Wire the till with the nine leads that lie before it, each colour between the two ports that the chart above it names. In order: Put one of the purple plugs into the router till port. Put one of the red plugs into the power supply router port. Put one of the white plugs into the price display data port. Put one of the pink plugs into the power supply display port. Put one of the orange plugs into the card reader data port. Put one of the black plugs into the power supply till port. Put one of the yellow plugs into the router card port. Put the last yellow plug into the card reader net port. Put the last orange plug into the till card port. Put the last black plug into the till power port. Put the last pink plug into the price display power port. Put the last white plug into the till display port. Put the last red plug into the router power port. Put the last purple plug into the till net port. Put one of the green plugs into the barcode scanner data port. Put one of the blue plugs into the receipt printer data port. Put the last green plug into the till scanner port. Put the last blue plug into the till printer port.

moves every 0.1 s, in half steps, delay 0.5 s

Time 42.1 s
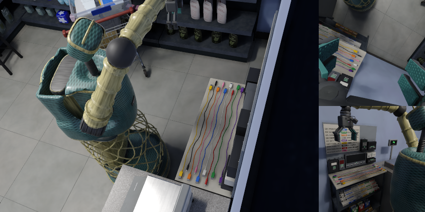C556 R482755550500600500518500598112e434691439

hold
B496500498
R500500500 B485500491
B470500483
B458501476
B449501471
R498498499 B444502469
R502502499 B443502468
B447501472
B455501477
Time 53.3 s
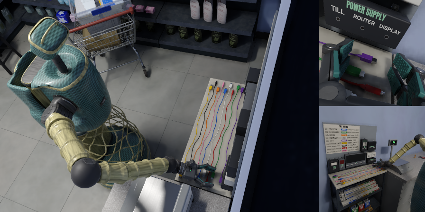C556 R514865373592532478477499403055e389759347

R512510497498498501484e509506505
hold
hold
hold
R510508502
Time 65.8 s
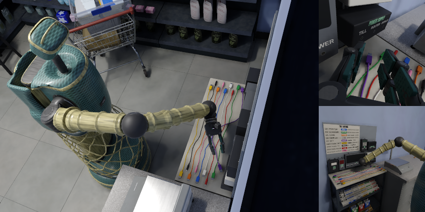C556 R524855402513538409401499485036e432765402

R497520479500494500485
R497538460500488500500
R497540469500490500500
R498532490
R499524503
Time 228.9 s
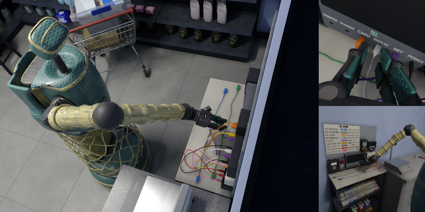C556 R532846443582556493492499400025e412729399

R524498568498466514500
R530500570498464510500
R532504571498464505500
R533504568500464500500
R532506567502464495500
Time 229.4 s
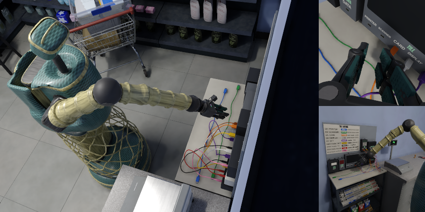C556 R537845462567572516524499403025e414720425

R533506564507466490500
R534508561509466487500
R533510558513468485500
R532510556515470484500
R533510553517470484500
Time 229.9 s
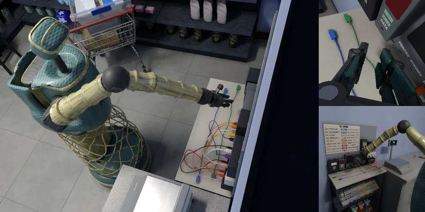C556 R545846480557574535553499415025e421728435

R532512551519470485500
R531514545521472484500
R529516544524474485500
R527520540524476485500
R525524537525476487500
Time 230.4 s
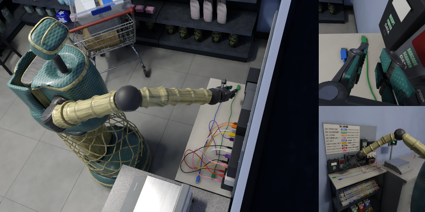C556 R554848497551562559576499435025e431749420

R521530528524478489500
R515532518522482490500
R508520507515490493500
hold
hold
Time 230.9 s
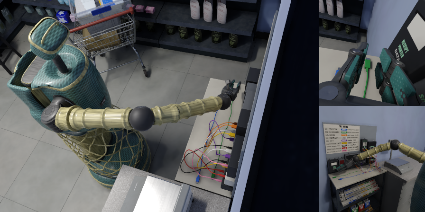C556 R561853509540542582590500456025e439779415

hold
R510522513500498500496
R519542527
R515544524500498500500
R506532508
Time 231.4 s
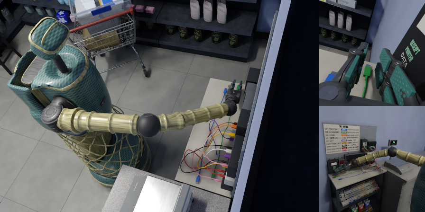C556 R563857511534531589593500464025e441793416

R499522498
R497518499
R501514502
R501508502
hold
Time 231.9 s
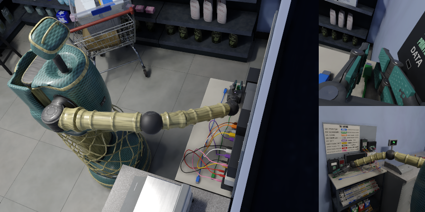C556 R566865515532531589594500466021e443801423

R500504500500500500479
hold
hold
hold
hold
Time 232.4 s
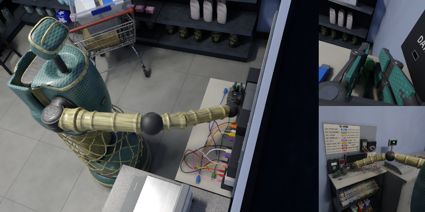C556 R566868515533531589594500466021e443804424

hold
R494478501
R485452505497498499500
R474430525497502499500
R465426549498508501500
R458432567496514502500
R454440573495516502500
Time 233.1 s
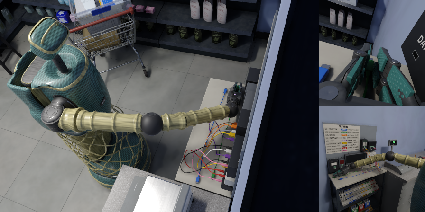C556 R566867515533531589594500466015e443802423

R450446578495516504500
R446450579495516504500
R443454578493518503500
R442454579493518503500
R440454580495520504500
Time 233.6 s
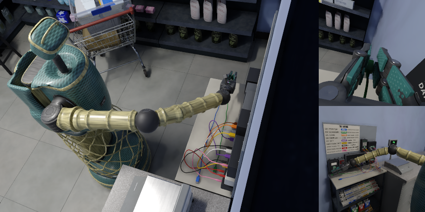C556 R556848529540534585590499457015e440781418

R439458578495520504500
R439458578495522504500
R439458578497522503500
R437458579497524503500e499478547
R436460577495528502500
